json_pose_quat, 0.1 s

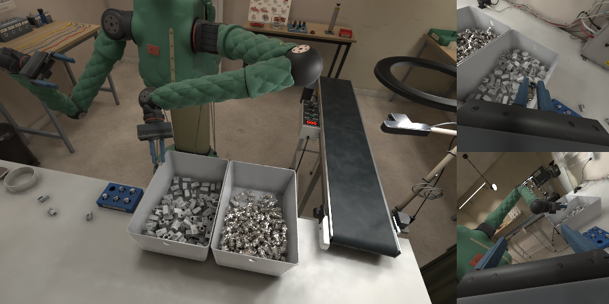R 527 -212 390, -1 100 -7, 92 -2 -39, 110. L 697 208 230, 72 34 -61, 43 -90 0, 17. Base. Camera 1195 532 822, -70 -13 -70, -22 97 5
{"right": {"position": [0.527, -0.212, 0.390], "rotation": [0.569, -0.608, -0.408, -0.375], "gripper": 0.110}, "left": {"position": [0.697, 0.208, 0.230], "rotation": [0.100, -0.874, -0.197, -0.433], "gripper": 0.017}, "base": [0.000, 0.000, 0.000]}

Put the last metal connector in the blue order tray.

{"right": {"position": [0.527, -0.213, 0.391], "rotation": [0.569, -0.607, -0.408, -0.375]}, "left": {"position": [0.701, 0.152, 0.215], "rotation": [0.115, -0.845, -0.194, -0.485], "gripper": 0.000}}
